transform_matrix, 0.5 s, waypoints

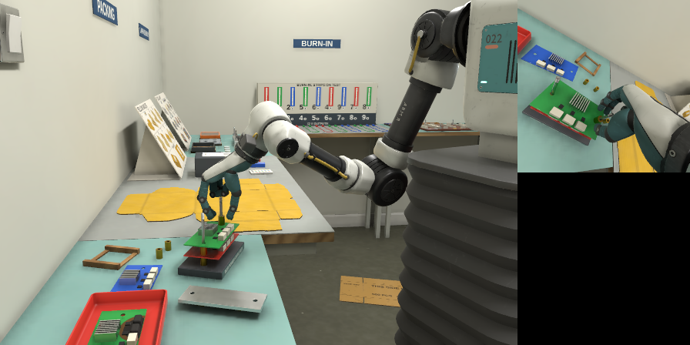R 431 -366 890, 0 0 -100, 77 -63 0, 26, tips 15 27 125, 24 67 126, 6 67 126, -10 41 65, -21 40 59. Base. Camera 757 500 1190, -42 -88 -22, -90 43 0
matrix: 0.633 0.774 -0.004 0.431 0.774 -0.633 -0.002 -0.366 -0.004 -0.002 -1.000 0.890; gripper: 0.026; thumb: 0.015 0.027 0.125; index: 0.024 0.067 0.126; middle: 0.006 0.067 0.126; ring: -0.010 0.041 0.065; little: -0.021 0.040 0.059
base: 0.000 0.000 0.000

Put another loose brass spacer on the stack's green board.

matrix: 0.632 0.775 0.001 0.447 0.775 -0.632 0.002 -0.375 0.002 -0.001 -1.000 0.957; gripper: 0.027; thumb: 0.015 0.026 0.125; index: 0.024 0.068 0.126; middle: 0.006 0.068 0.126; ring: -0.010 0.040 0.066; little: -0.022 0.039 0.060
base: 0.000 0.000 0.001
